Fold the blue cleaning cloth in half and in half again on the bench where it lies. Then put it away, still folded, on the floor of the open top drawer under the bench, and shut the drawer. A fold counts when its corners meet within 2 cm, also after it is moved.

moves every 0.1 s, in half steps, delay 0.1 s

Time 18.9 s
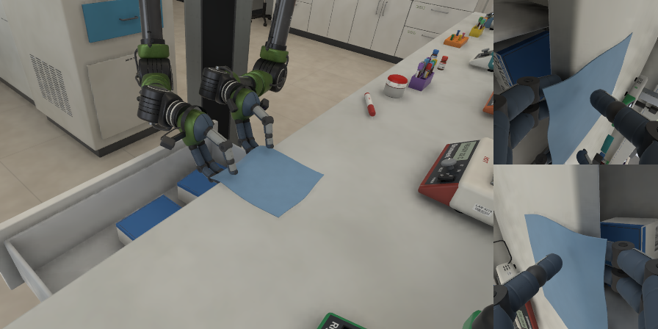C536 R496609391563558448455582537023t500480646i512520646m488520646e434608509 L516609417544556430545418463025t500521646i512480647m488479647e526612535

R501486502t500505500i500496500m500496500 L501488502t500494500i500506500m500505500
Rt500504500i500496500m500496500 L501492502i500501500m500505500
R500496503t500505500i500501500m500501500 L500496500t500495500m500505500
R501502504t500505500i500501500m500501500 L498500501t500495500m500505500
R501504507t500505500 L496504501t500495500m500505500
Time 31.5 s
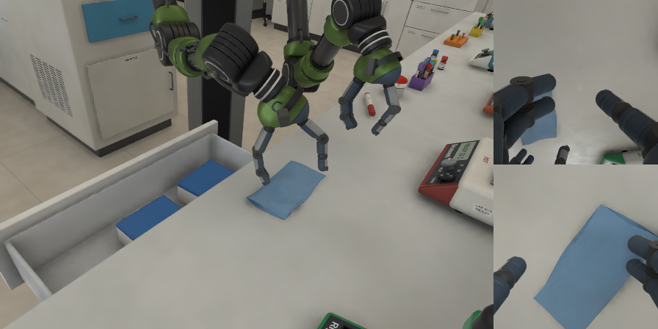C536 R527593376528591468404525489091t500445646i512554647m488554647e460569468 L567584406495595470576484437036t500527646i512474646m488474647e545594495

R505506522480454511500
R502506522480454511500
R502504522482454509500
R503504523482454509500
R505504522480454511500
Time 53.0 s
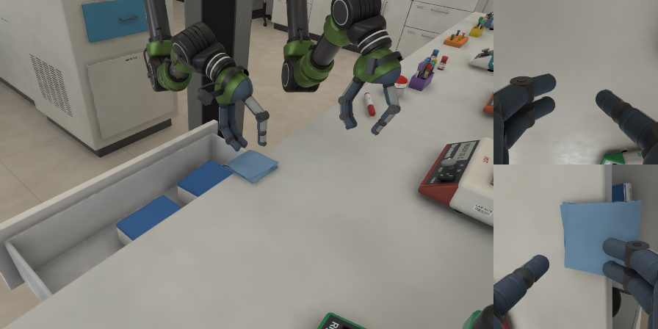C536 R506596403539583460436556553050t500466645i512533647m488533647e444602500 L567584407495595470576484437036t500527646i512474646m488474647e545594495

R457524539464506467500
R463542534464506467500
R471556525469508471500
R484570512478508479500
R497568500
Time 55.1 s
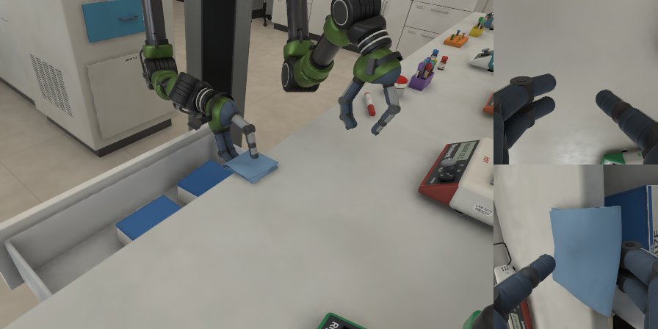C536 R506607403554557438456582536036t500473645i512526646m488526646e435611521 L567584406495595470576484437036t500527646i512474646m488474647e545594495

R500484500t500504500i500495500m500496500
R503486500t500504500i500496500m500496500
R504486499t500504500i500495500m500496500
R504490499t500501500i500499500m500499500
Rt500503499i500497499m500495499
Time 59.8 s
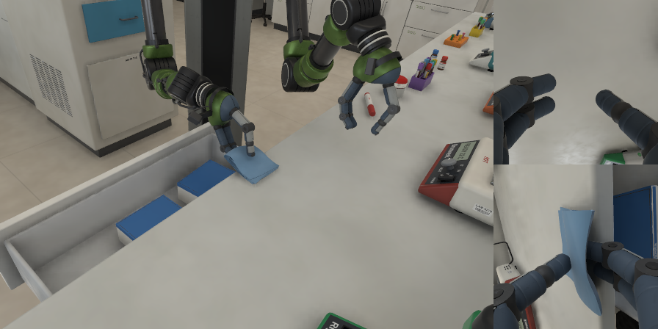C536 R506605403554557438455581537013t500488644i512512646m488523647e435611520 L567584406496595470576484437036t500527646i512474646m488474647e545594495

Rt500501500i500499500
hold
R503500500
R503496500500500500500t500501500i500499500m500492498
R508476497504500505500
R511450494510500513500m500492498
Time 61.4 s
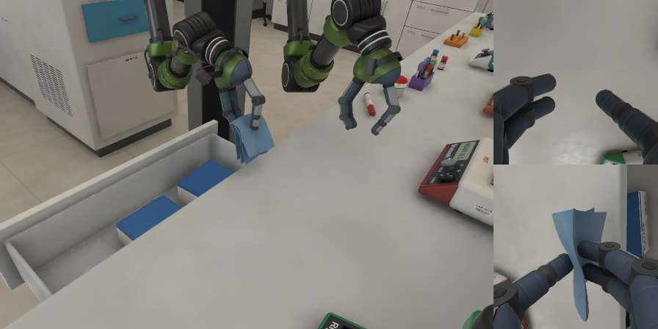C536 R507586402539578450439562550004t500490644i512510646m488512646e444604503 L567584406495595470576484437036t500527646i512474646m488474647e545594495

hold
Rt500501500
hold
hold
Ri500498499m500499500
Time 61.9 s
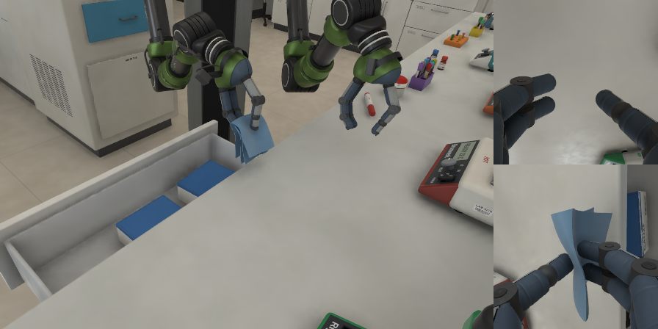C536 R507586402539578450439562550003t500490644i512510646m488512646e444604502 L567584406495595470576484437036t500527646i512474646m488474647e545594495

hold
hold
hold
hold
hold
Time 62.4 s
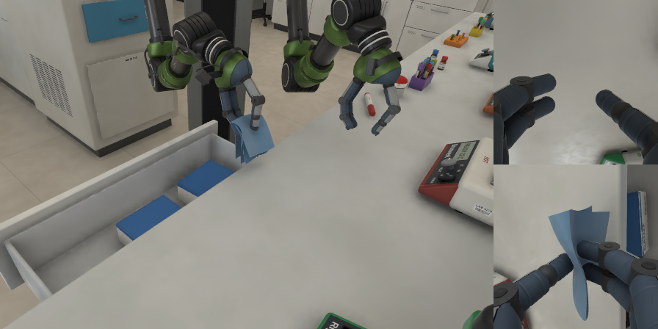C536 R507586402539578450439562550003t500490644i512509646m488512646e444604502 L567584406495595470576484437036t500527646i512474646m488474647e545594495

hold
hold
hold
hold
hold
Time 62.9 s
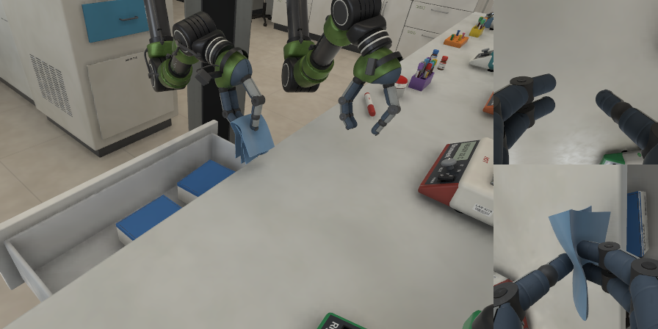C536 R507586402539578450439562550003t500490644i512509646m488512646e444604502 L567584406495595470576484437036t500527646i512474646m488474647e545594495

hold
hold
hold
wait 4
R487498493501502502500
R476498483
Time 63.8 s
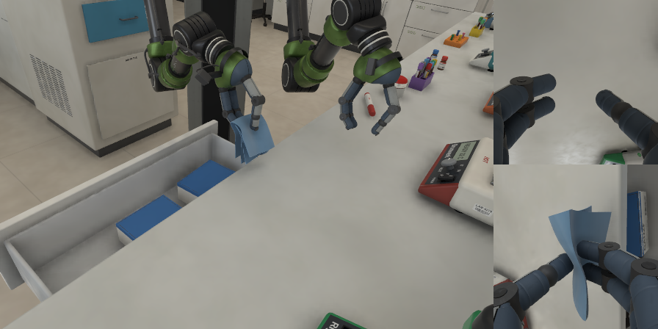C536 R507586402539578450439562550003t500490644i512509646m488512646e444604502 L567584406495595470576484437036t500527646i512474646m488474647e545594495

R467498475501504502500
R460500468501506502500
R440500453504508502500
R419500434505510503500
R401500417504512505500
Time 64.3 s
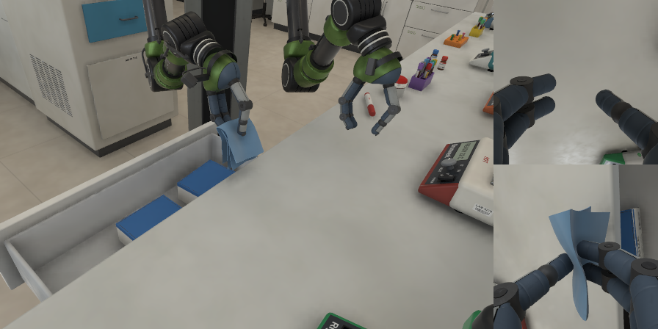C536 R499587396536579451440560553003t500490644i512509646m488512646e443603500 L567584406495595470576484437036t500527646i512474646m488474647e545594495

R394500411504514505500
R390500409504514505500
R390498409505514506500
R390498409505514506500
R391498408505514506500
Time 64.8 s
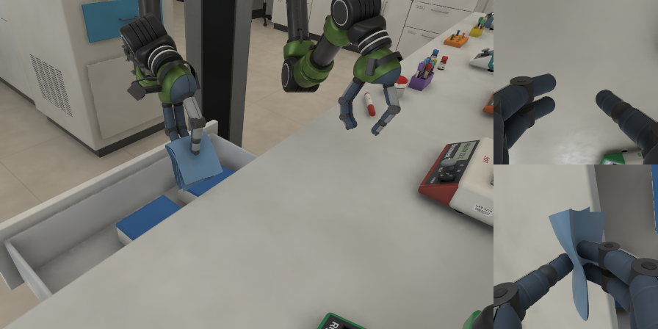C536 R478587378528582451443556560003t500490644i512509646m488512646e437598489 L567584406495595470576484437036t500527646i512474646m488474647e545594495

R391500408504514505500
R391504408504514505500
R394514411504514505500
R401532413504514505500
R415558422t500502499m500498499
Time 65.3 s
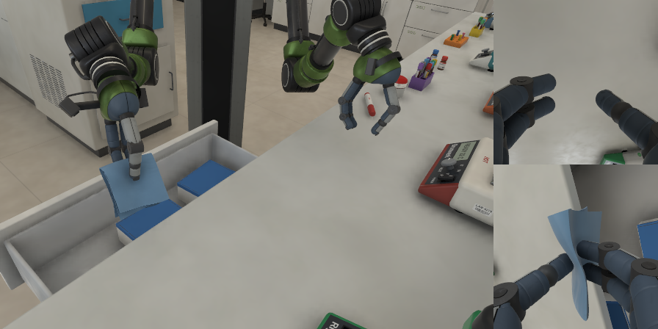C536 R456589359521585451447552567003t500490644i512509646m488512646e431589477 L567584406496595470576484437036t500527646i512474646m488474647e545594495

R432584434498508501500t500503499i500497499m500497499
R453606448497504500500t500504499
R468618459496502498500t500504499i500496499m500496499
R482616471496502498500t500505498i500495498
R489606480t500505498i500494498m500495498
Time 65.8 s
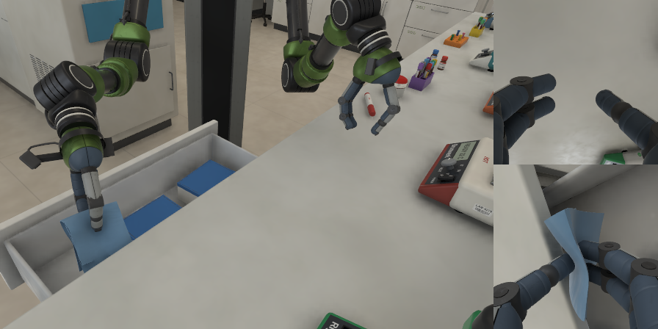C536 R444607346519585450450552569002t500491644i512510646m488511646e426584472 L567584406496595470576484437036t500527646i512474646m488474647e545594495

R497596487
R503590490t500502499i500496499m500497499
R505580493t500501500i500498499m500499500
R505570496
R501556502t500501500i500498499
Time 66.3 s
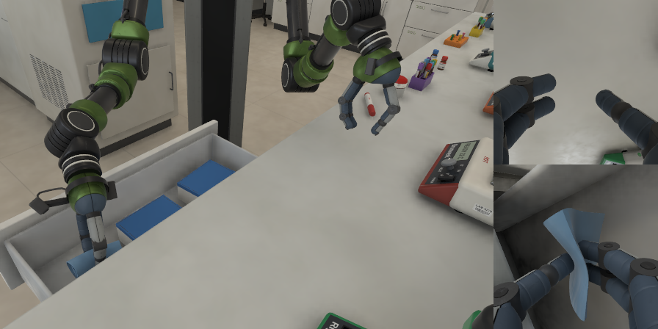C536 R444626343519584450450553569002t500491644i512509646m488511646e425582471 L567584406496595470576484437036t500527646i512474646m488474647e545594495

R496546508
R491534517
R484524525
R479518532501500502500
R476512534504500502500
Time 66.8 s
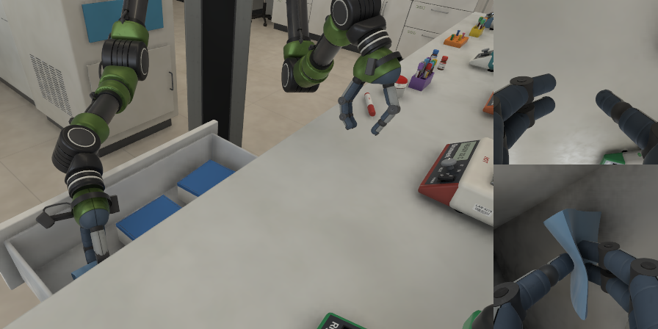C536 R442635345519584449451553569002t500491644i512509646m488511646e425583471 L567584406496595470576484437036t500527646i512474646m488474647e545594495

R476510534507500505500
R478510533509500505500
R478512533512500508500
R479514532513500510500
R481520531517500512500
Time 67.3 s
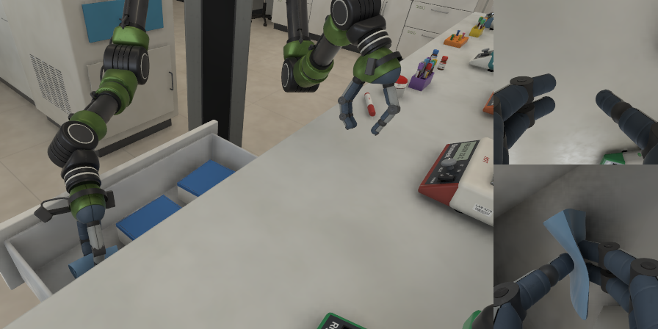C536 R438638351516587454449547572002t500491644i512509646m488511646e423588476 L567584406496595470576484437036t500527646i512474646m488474647e545594495

R483524526518500514500
R486528521520500515500
R490528516518500514500
R494522512
R496512508507500505500
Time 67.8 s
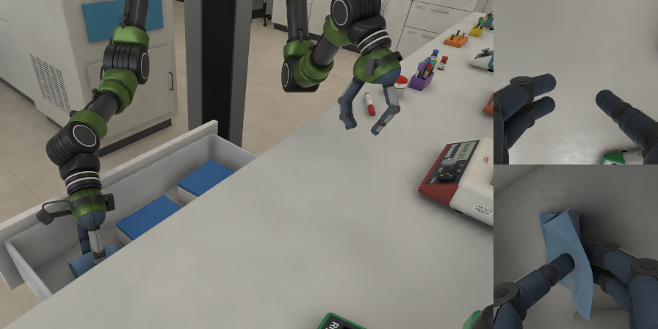C536 R434644356508593465445533577002t500491644i512509646m488511646e424588476 L567584406496595470576484437036t500527646i512474646m488474647e545594495

hold
R500498503
hold
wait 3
Rt500496500i500503500m500503500
Rt500486502i500512501m500512501
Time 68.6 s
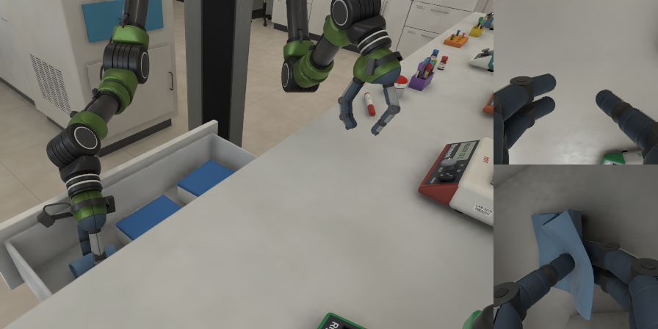C536 R434645357507594467445531577003t500491644i512510646m488511646e424587475 L567584406496595470576484437036t500527646i512474646m488474647e545594495

R498498504t500481501i500518500m500517500
Rt500484500i500516500m500515500
Rt500491500i500510500m500509500
Rt500496500
hold
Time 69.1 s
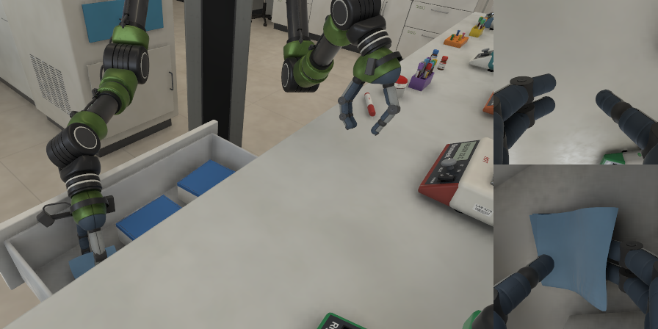C536 R434645357507594467445531577040t500471645i512528647m488528646e424587475 L567584406496595470576484437036t500527646i512474646m488474647e545594495

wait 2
R500496503
hold
R498496504
hold
R498496504
R498490507
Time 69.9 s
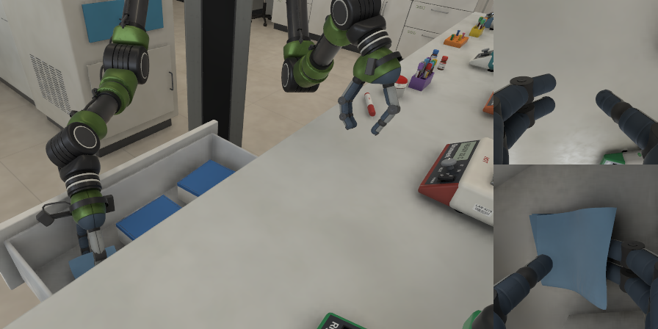C536 R434644357507594467445531577041t500470645i512529647m488529647e424587475 L567584406496595470576484437036t500527646i512474646m488474647e545594495

R496480508
R496468508
R496458508
R496448508
R497438505
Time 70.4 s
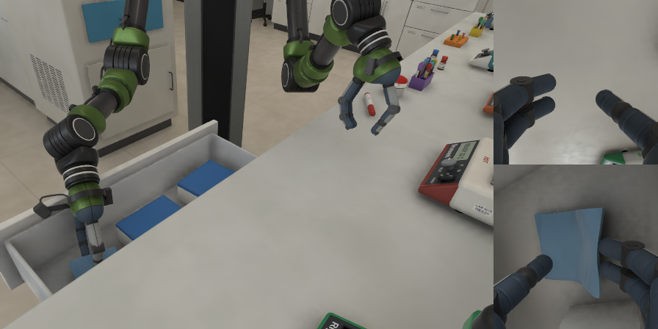C536 R433640358507594467445531577041t500470645i512529647m488529647e423589477 L567584406496595470576484437036t500527646i512474646m488474647e545594495

R498422504499500498500
R500408503496500498500
R498396504492500493500
R498390504489500493500
R498398504488500492500
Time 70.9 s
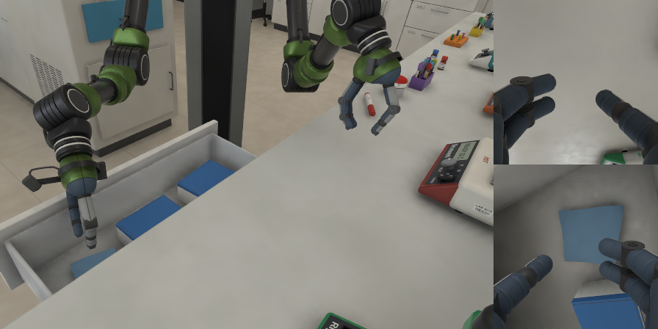C536 R433623358508593465445534576041t500470645i512529647m488529647e423589477 L567584406496595470576484437036t500527646i512474646m488474647e545594495

R500412503488500492500
R501442504
hold
hold
hold
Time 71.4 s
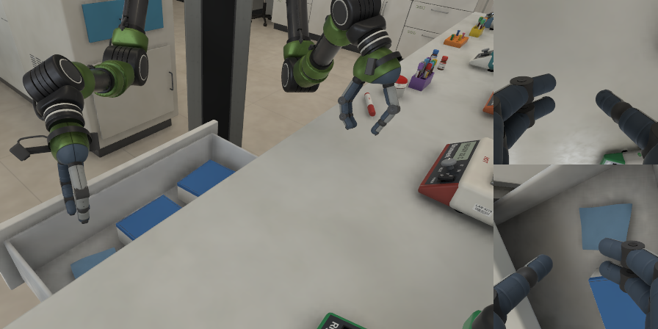C536 R433610359512590459447541574041t500470645i512529647m488529647e422590478 L567584406496595470576484437036t500527646i512474646m488474647e545594495

hold
R502492522498498497500t500504500i500496500m500496500
R504486548495494494500t500512500i500488500m500488500
R507476583493490488500t500512500i500488500m500488500
R508468611490486485500t500512500i500488500m500488500
R511464629489484483500t500502499i500498499m500498499
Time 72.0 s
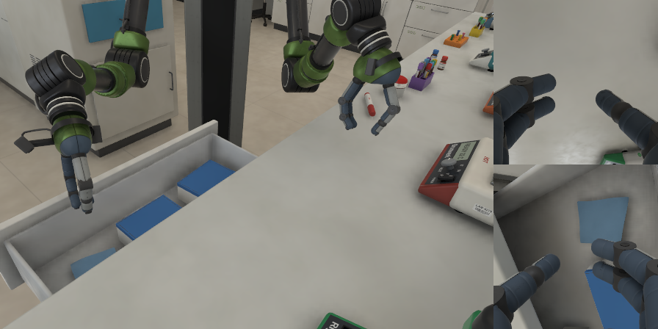C536 R434608364516589458446544572024t500479646i512520647m488520647e422594483 L567584406496595470576484437036t500527646i512474646m488474647e545594495

R514466640489484480500t500505498i500496498m500496498
R514474644488482479500t500502500i500498500m500498500
R516486646488482479500t500504500i500497500m500497500
R516504646488482479500t500505498i500496499m500496499
R514520644488482479500t500501501i500498501m500498501
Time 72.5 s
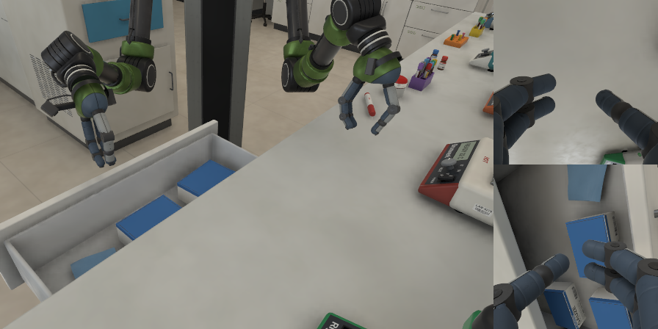C536 R437602391531582453445556562011t500486645i512514646m488514646e421606504 L567584406495595470576484437036t500527646i512474646m488474647e545594495

R515538641489482480500t500500501i500500501m500500501
R514552637489482480500t500502500i500498500m500498500
R513562633489484480500t500501500i500499500m500499500
R512568628488484482500t500503499i500496499m500496499
R514574621489484483500t500500501i500499500m500499500
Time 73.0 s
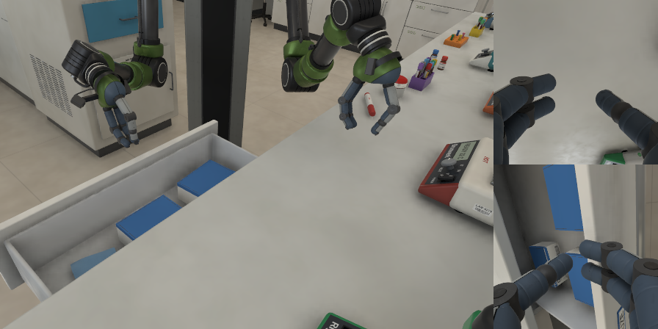C536 R440609418547573451447568550005t500489645i512511646m488511646e424613532 L567584406495595470576484437036t500527646i512474646m488474647e545594495

R514582608490486485500t500503499i500497499m500497499
R519592579493490488500t500498501i500501501m500501501
R520600548495492491500
R519596518
R517582502
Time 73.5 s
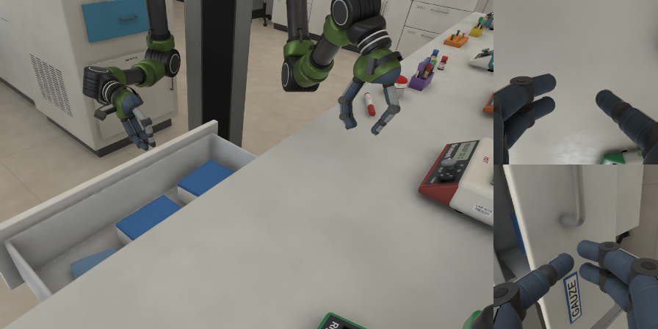C536 R444626437558565451450576541004t500489645i512510647m488510647e430613553 L567584407495595470576484437036t500527646i512474646m488474647e545594495

R512556499
hold
hold
hold
hold
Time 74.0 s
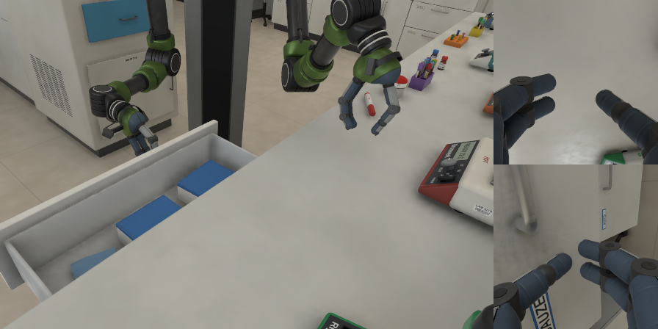C536 R446637437560564451450577540006t500488645i512511647m488511647e430613554 L567584406496595470576484437036t500527646i512474646m488474647e545594495

R513500490499500498500
R525500480
R536500471498500497500
R542498467498500497500
R555498457496500495500
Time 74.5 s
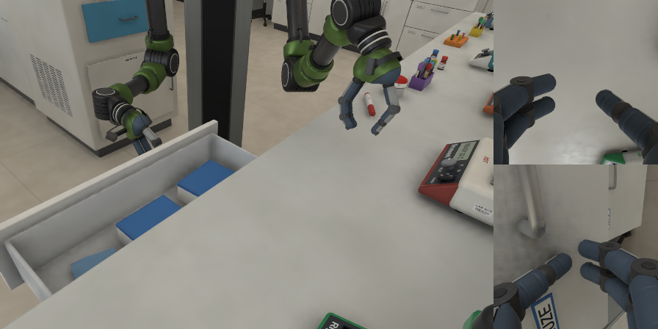C536 R450638434560563451451578540006t500488645i512511647m488511647e429613553 L567584406496595470576484437036t500527646i512474646m488474647e545594495

R569500448495500494500
R586504435495500494500t500491504
R597508423494500492500 L503502498
R606508418494500492500t500483508 L508504497
R606506418494500492500t500480509
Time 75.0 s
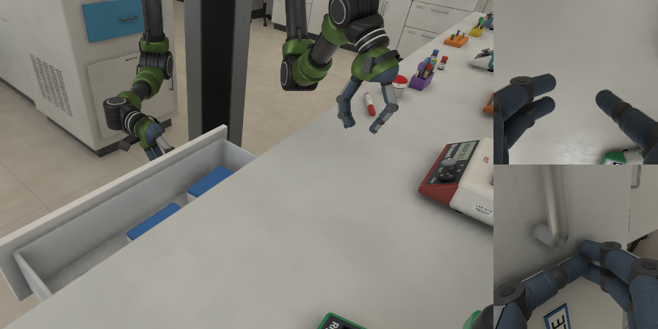C536 R462637424563559449455581537000t500501639i512511647m488511647e426614546 L566584407496595470576484437036t500527646i512474646m488474647e545594495

R605504420494500492500t500478509
R600504423494500492500t500476510
R600504423492500493500t500474510
R600502423492500493500t500472510
R600500423493500495500t500470510
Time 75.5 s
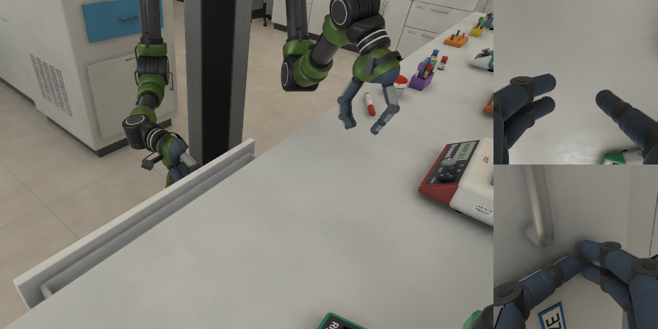C536 R481638409566553447459585534000t500496642i512511647m488511647e427613532 L566584406496595470576484437036t500527646i512474646m488474647e545594495

R594498428495500494500t500470509
R580496440495500494500t500470508
R562494453t500470507
R548492464495500497500t500470506
R542490469495500497500 L502498503
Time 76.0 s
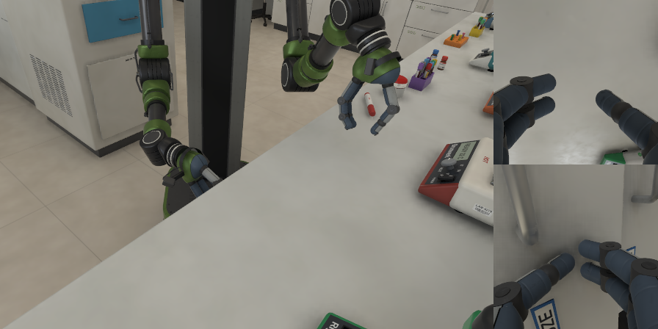C536 R495639398567550445462587532004t500490645i512511647m488511647e431611517 L566584406496595470576484437036t500527646i512474646m488474647e545594495

R540490471t500471505
R540488471t500471505
R533488477498500497500t500471505
hold
Rt500471505
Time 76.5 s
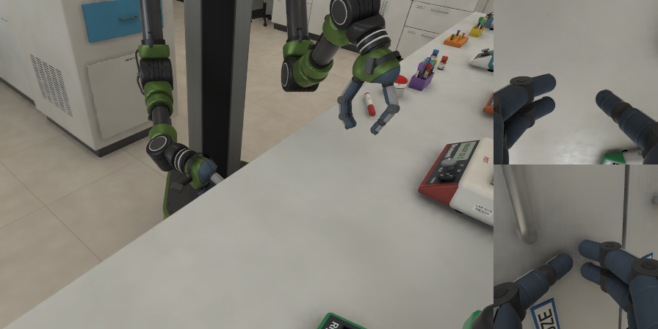C536 R499639394568548444463588531005t500489645i512511647m488511647e434609512 L566584406496595470576484437036t500527646i512474646m488474647e545594495

hold
hold
R498490501
R482490516t500466505i500504500m500504500
R464486531t500457502i500512500m500512500
R449482543t500463500i500512500m500512500
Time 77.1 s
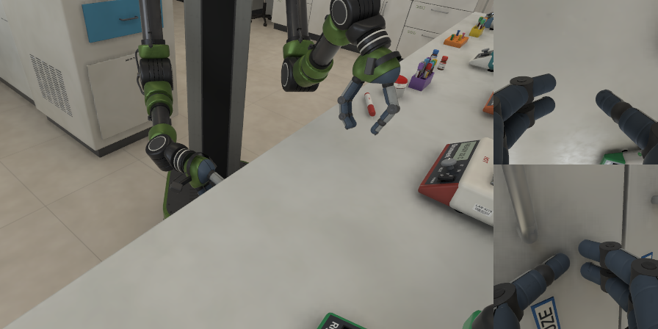C536 R498639395568548444464588531012t500482647i512512647m488512647e433609513 L566584406496595470576484437036t500527646i512474646m488474647e545594495

R433478553t500476498
R422480562t500504499 L500498503
R422482562t500522499 L497498502
R434484552t500524499 L497498502
R458490533t500517498
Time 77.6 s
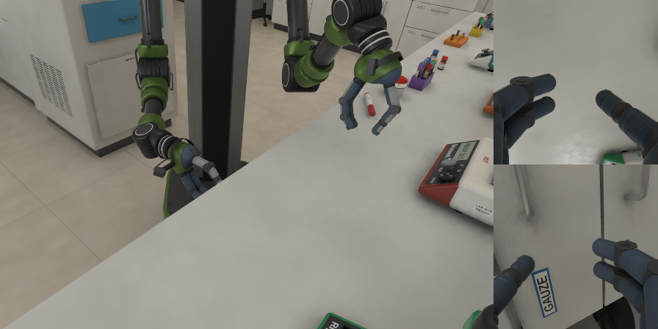C536 R486635405568547444464588530049t500458647i512523647m488523647e428613526 L567584406495595470576484437036t500527646i512474646m488474647e546594495

R482494516 L501500502
hold
R500498503
Rt500501500 L500498503
hold
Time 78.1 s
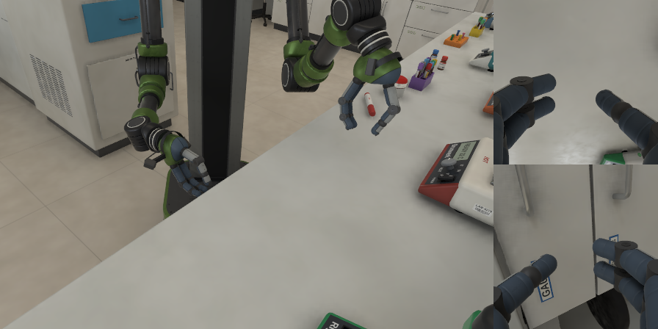C536 R481634409568547444464588530032t500474645i512523647m488523647e427613531 L567584406495595470576484437036t500527646i512474646m488474647e545594495

hold
hold
hold
hold
hold
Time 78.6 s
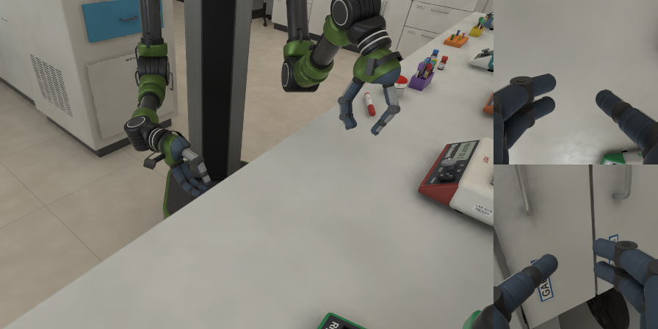C536 R481634409568547444464588530031t500475645i512523647m488523647e427613531 L567584406496595470576484437036t500527646i512474646m488474647e545594495

hold
hold
hold
hold
hold
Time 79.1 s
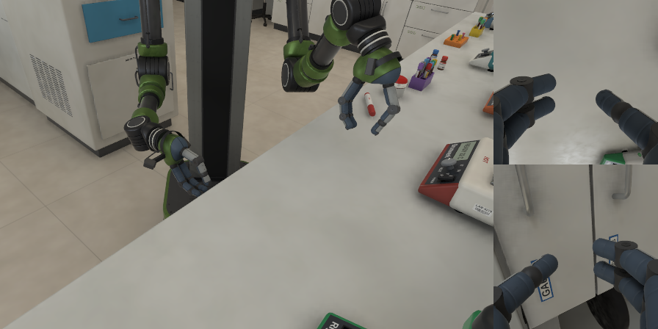C536 R481634409568547444464588530031t500475645i512523647m488523647e427613531 L567584406496595470576484437036t500527646i512474646m488474647e545594495

done
